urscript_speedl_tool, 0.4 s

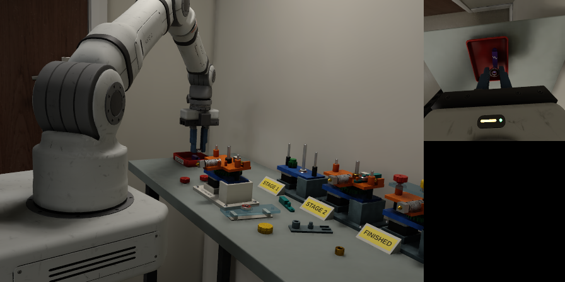R -27 301 1360, 0 100 -1, 89 1 46, 21. Base. Camera 349, 1 20 98, 100 -5 0

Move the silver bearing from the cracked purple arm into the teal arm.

speedl(in_tool([-0.173, 0.010, -0.032, 0.01, 0.00, 0.10]), a=5)
rq_move(255)
set_base([0.000, 0.000, 0.000])
